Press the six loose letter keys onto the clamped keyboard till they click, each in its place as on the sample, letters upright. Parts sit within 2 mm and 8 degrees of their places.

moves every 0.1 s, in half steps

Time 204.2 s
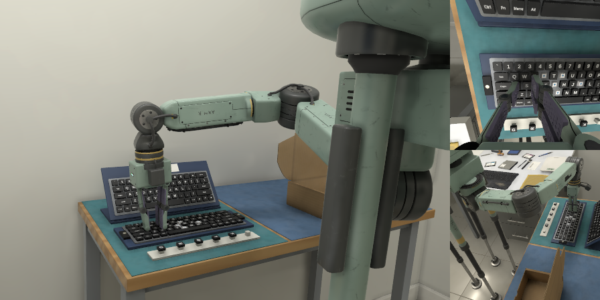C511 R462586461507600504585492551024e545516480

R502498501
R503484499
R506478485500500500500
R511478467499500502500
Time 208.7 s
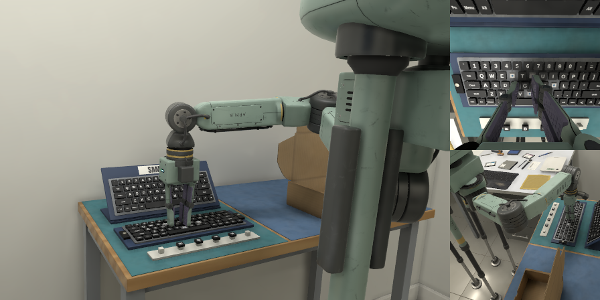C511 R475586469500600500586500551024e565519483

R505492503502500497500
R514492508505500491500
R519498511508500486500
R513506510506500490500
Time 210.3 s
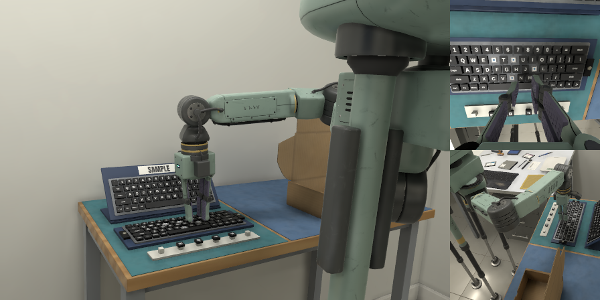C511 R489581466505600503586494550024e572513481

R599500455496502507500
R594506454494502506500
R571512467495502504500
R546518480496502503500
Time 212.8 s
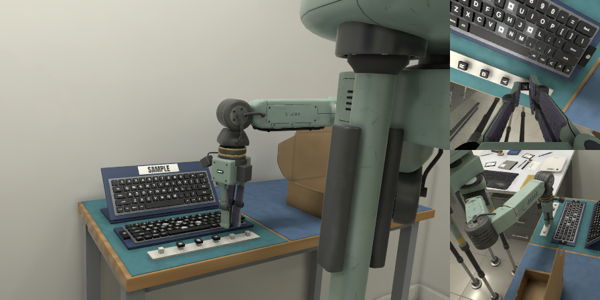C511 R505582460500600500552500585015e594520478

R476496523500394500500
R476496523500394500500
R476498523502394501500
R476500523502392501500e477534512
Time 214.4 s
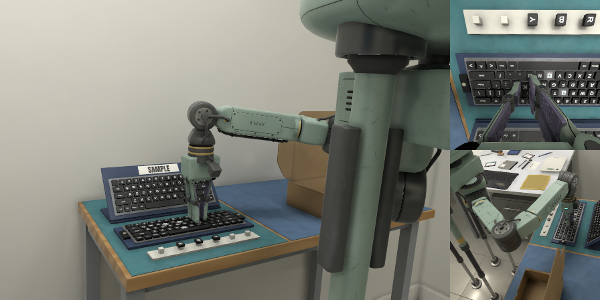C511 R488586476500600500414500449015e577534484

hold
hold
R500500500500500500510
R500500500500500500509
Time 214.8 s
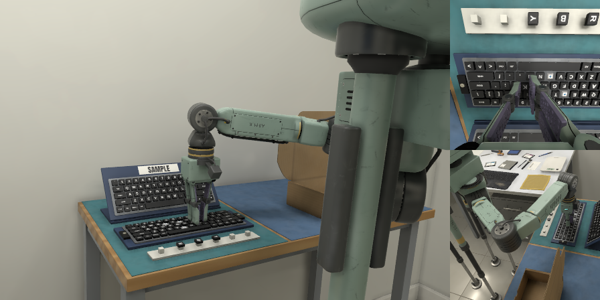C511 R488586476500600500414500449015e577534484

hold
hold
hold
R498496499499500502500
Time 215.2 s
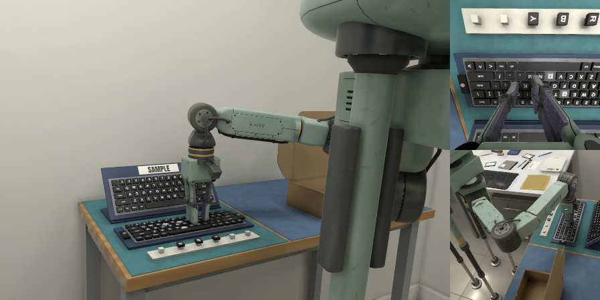C511 R488586476500600500414500449024e577534484

R495492497498500503500
R486494492495500509500
R479498488493500512500
R486506492494500510500
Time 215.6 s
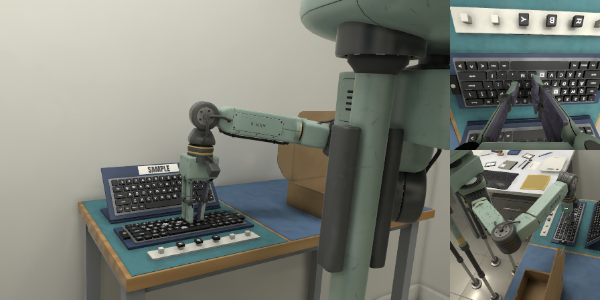C511 R484585474493600496414492449024e578536484

R495510497
R500512500
R500514500
R498514499
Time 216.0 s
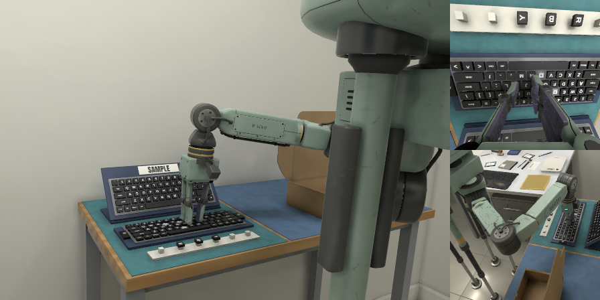C511 R484586475492600496414491449024e578537484

R498514499498500499500
hold
hold
R499498497
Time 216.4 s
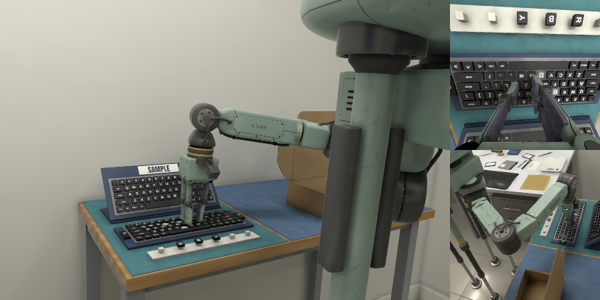C511 R484586475493600496414492449024e578537484

R498486495
R497478480500500500500
R497476461501500498500
R492484429503498495500
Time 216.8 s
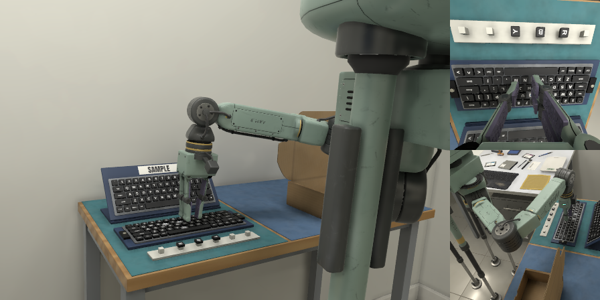C511 R484582468494600496414493449024e576535484

R488494399504498493500
R487500389504498493500
R487504392504498493500
R491512419
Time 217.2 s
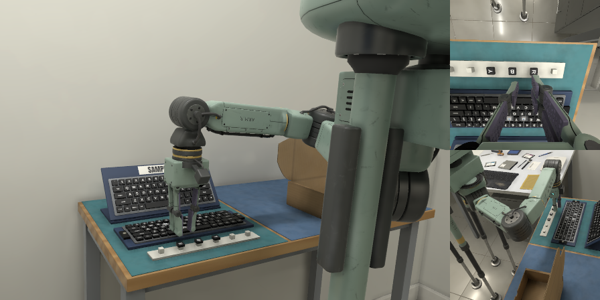C511 R481582445499600500415499447024e564529485

R495518444501500498500
R498520476
R499522493498498499500
R500514500
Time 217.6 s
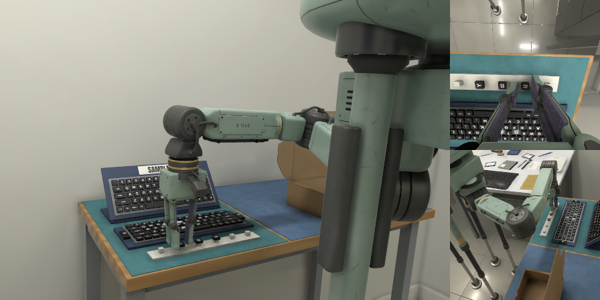C511 R481586440500600500415500447024e559530485

hold
hold
R500500500500504500485
R499502502500506500500
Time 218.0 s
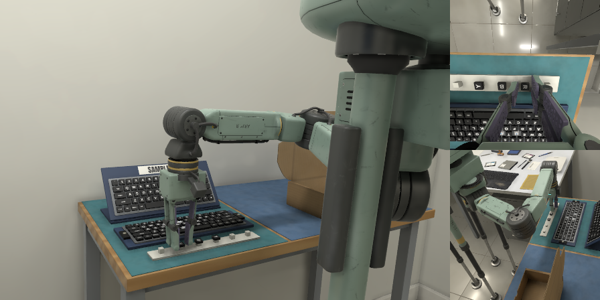C511 R480587440500600500414500448023e559530485

R500500500500504500500
R500500500
hold
R500498500
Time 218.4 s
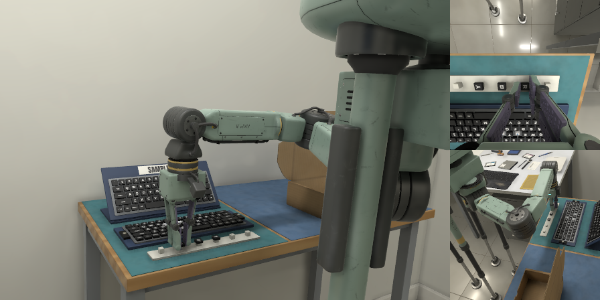C511 R480587440500600500414500449015e559530485

R500490500500500500493
R499480502500504500500
R495478513500518500500
R490482526500538500500
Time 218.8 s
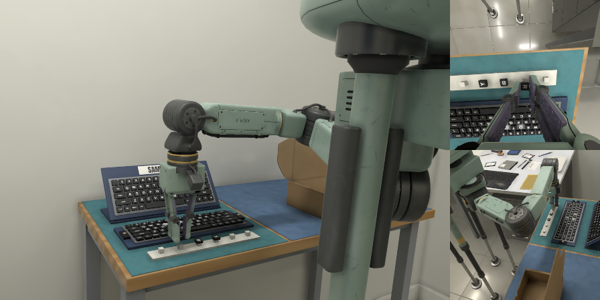C511 R480583442500600500409500458015e559528484

R481488547500570500500
R474492563500596500500
R469496572500608500500
R468500574502608501500
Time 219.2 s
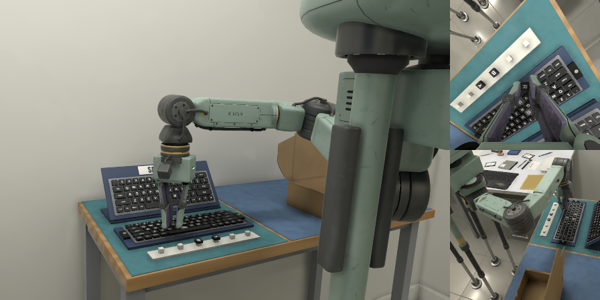C511 R474581456500600499404500528015e560524484

R470504573502610501500
R472506567502604501500
R477510553502582501500
R485516535502552501500
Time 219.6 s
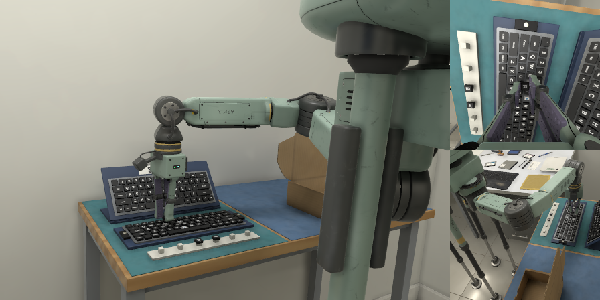C511 R468583469500600500443500582015e558521483

R493520517500524500500
R498518503500506500500
R501512498
hold
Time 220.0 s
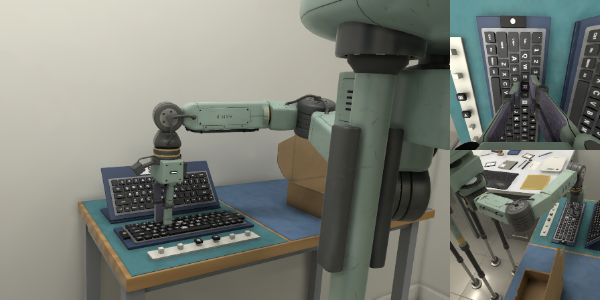C511 R468586470500600500449500586015e557522483

hold
R500500500500500500510
R500500500500500500509
hold
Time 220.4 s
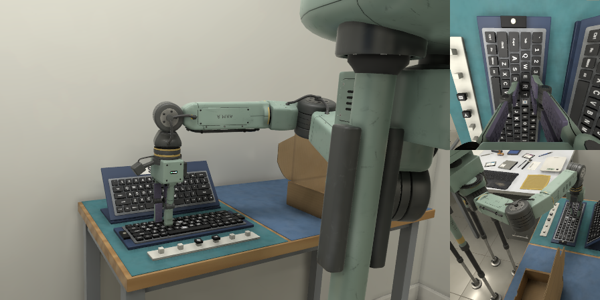C511 R468586470500600500449500586024e557522483

hold
R500500500
R499496502
R497492505503500502500
R492492514509500505500
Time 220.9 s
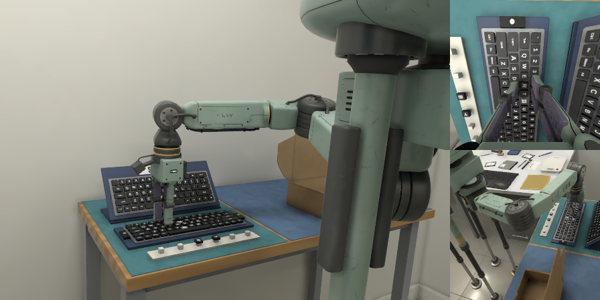C511 R467585470499600501449499586024e557522483

R488498521514500508500
R492506514
R498512503503500502500
R500512500e501514503
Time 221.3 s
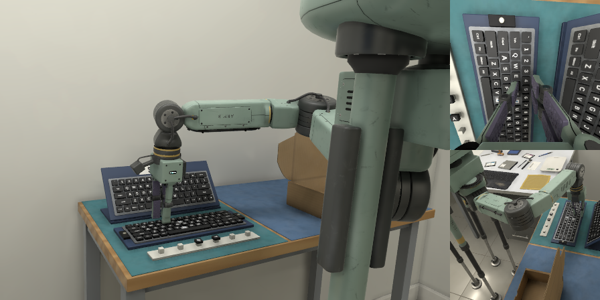C511 R466586473496600507449491586024e558521483

R500514500e501514503
hold
R499514502
hold
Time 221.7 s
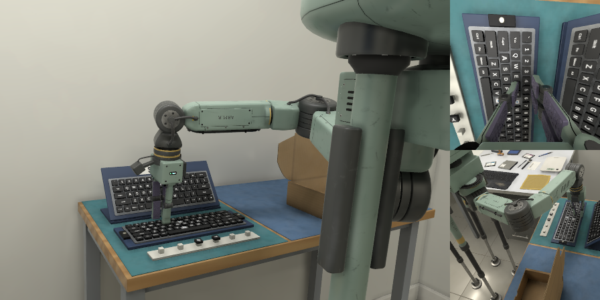C511 R466586473496600508449491586024e558522483

hold
R500498500
R501486498
R512478486500500500500
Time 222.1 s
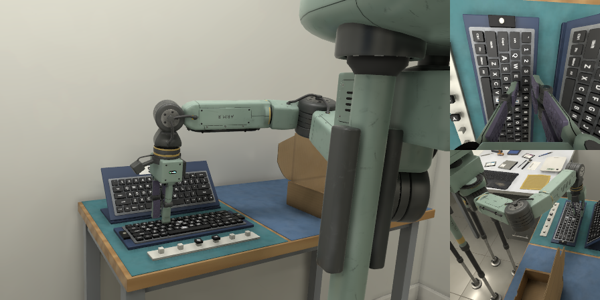C511 R466585473496600507449492586024e558522483

R529476468498500499500
R551484442495498497500
R568492419493498496500
R578500411493498496500
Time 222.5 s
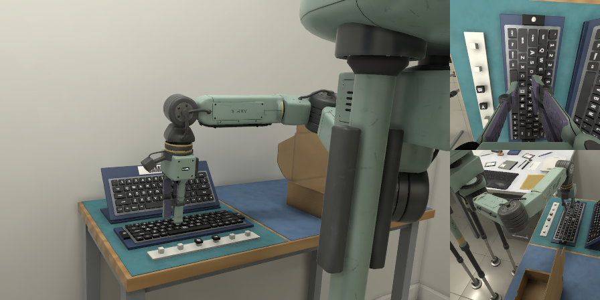C511 R476581461497600505448495585024e565519483

R577506412493498496500
R558512434493498496500
R537518454
R518522476495500497500
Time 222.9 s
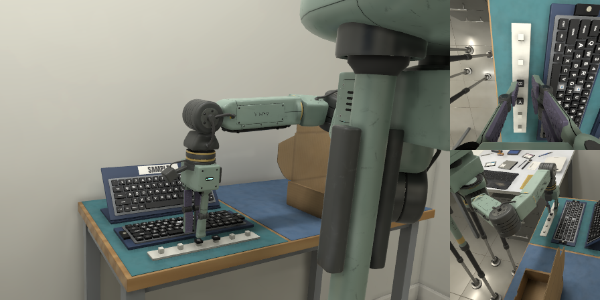C511 R489583446499600501447498585024e572518482

R506522494
R500514500
hold
hold
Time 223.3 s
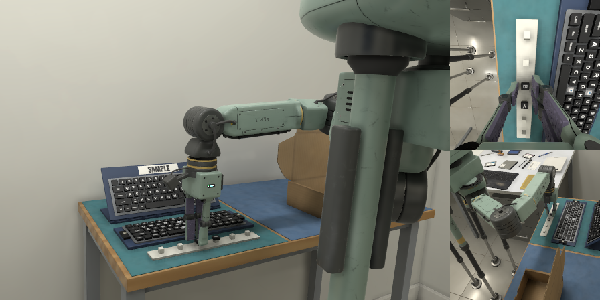C511 R490586445500600500447500585024e572520483

hold
R500500500500502500485
R500500500500506500500
hold
hold
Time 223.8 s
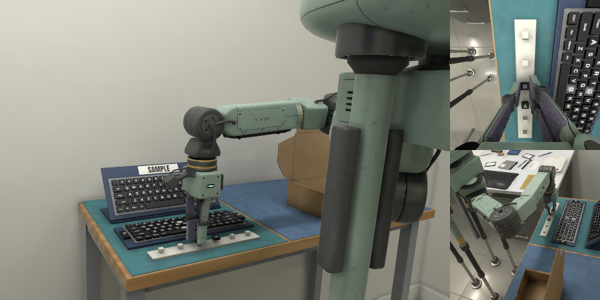C511 R490586445500600500449500586015e572520482

hold
hold
R500490500500500500494
R496480507
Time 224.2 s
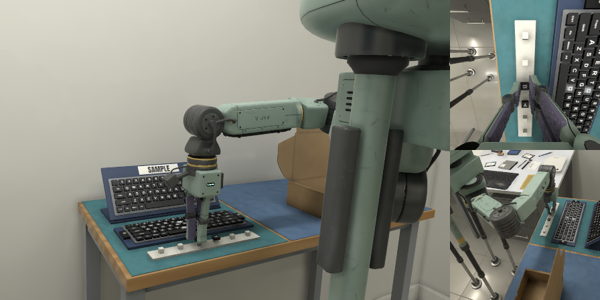C511 R490585446500600500449500586015e572519482

R482476540
R464480576
R455498592
R457516584
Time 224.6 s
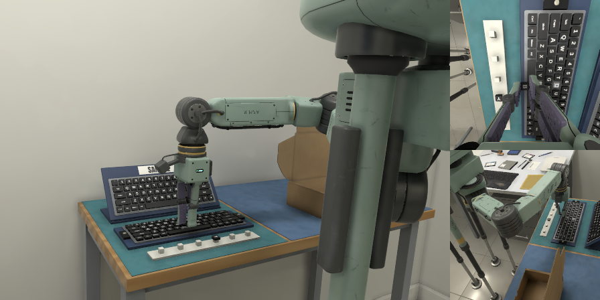C511 R482583462500600499449501586015e571520483

R474522554
R492520518
R499512502
hold
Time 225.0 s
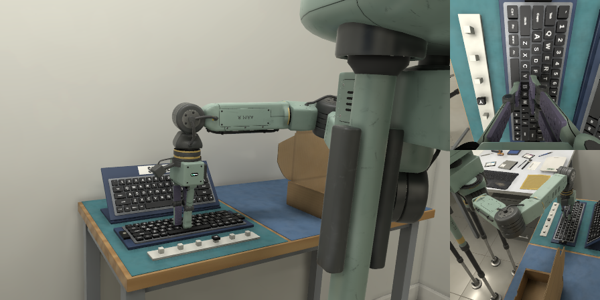C511 R480586466500600500449500586015e569522483

hold
hold
R500500500500500500510
R500500500500500500509
hold
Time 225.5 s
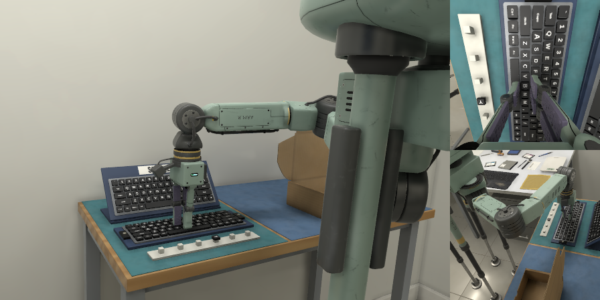C511 R480586466500600500449500586023e569522483

hold
R499498502
R499494502502500501500
R493492508507500504500
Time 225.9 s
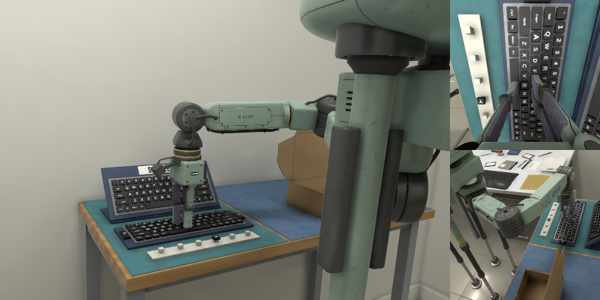C511 R480585467499600501449499586024e569522483

R487496518512500507500
R489502519512500507500
R495510509
R499512502
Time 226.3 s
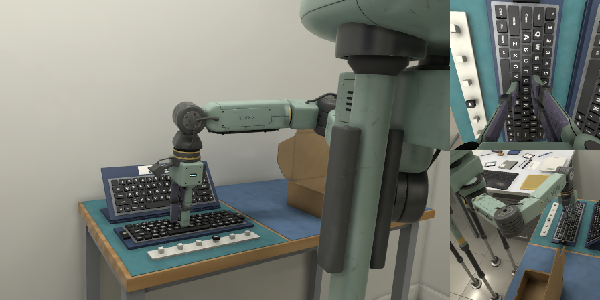C511 R478586469496600507449492586024e569521483

R500512500
R500514500
hold
hold
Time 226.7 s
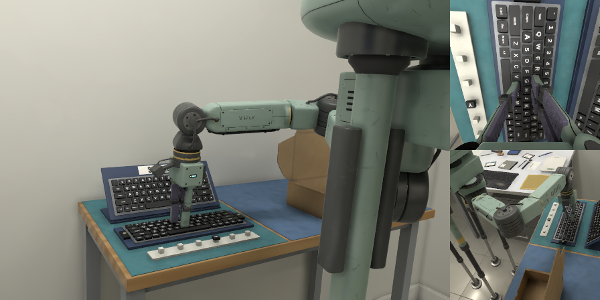C511 R478586469496600507449492586024e569521483

hold
R499498502
R500484500
R511478492500500500500
R525478480498500499500
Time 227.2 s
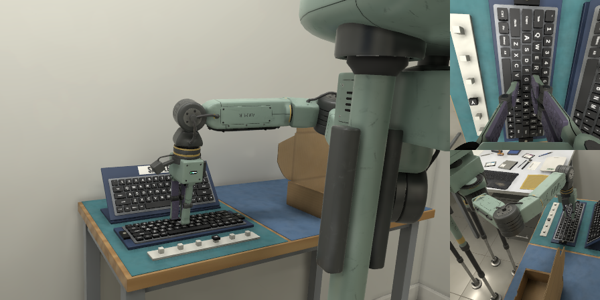C511 R479583469496600507449492586024e570520483

R545484461497500498500
R562492447493502496500e544500495
R570500441491502495500
R566506443493502496500
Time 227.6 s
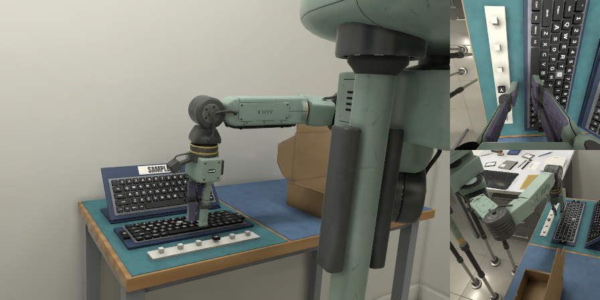C511 R491581458498600503450496586024e579519481

R551512458495502497500
R534516473495502497500
R515522486
R505524496
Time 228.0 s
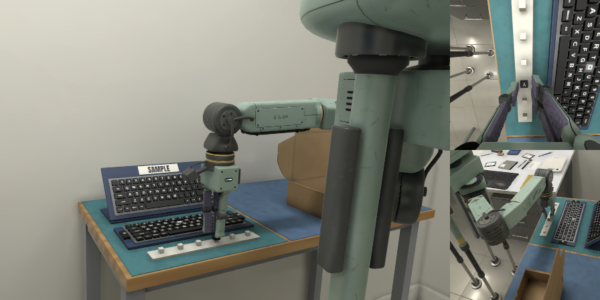C511 R499585451499600500451499587024e585520480

R501514498
hold
hold
hold
R499500502500496500485
